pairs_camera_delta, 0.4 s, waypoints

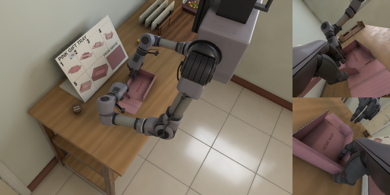R -66 -144 1637, -16 51 85, -50 70 -52, 41, tips 14 16 124, 23 74 124, 5 71 124, -12 43 56, -28 41 51. L -118 -20 1481, 11 17 98, -40 91 -12, 26, tips 15 -27 125, 22 -68 126, 5 -67 125, -11 -40 66, -27 -37 60. Base. Camera 1292, 7 -56 -82

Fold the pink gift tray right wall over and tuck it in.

R: position x=+0 y=+6 z=+10 rotation rx=+1.6 ry=+0.9 rz=-0.2 grip=-15 thumb thumb_x=+1 thumb_y=+13 thumb_z=-2 index index_x=+0 index_y=-3 index_z=+1 middle middle_x=+0 middle_y=-1 middle_z=+0 ring ring_x=+0 ring_y=+0 ring_z=+0 little little_x=+0 little_y=-1 little_z=+1 | L: position x=-18 y=+39 z=-8 grip=-1 thumb thumb_x=+0 thumb_y=+0 thumb_z=+0 index index_x=+0 index_y=+1 index_z=+0 middle middle_x=+0 middle_y=+0 middle_z=+0 ring ring_x=+0 ring_y=+0 ring_z=+0 little little_x=+0 little_y=+0 little_z=+0 | base forward=+0 left=+0 turn_left=+0.0
